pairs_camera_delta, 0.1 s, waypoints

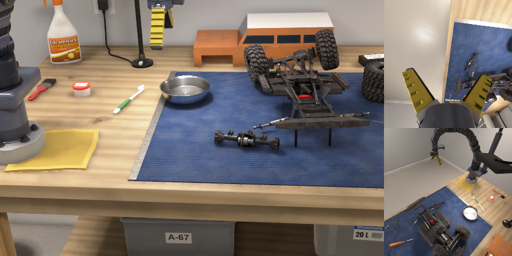R -57 -176 1116, 4 88 47, 12 -47 88, 88. Camera 712, -4 -88 -46

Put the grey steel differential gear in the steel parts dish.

position x=+15 y=+16 z=+22 rotation rx=-0.3 ry=-6.2 rz=-3.3 grip=-1
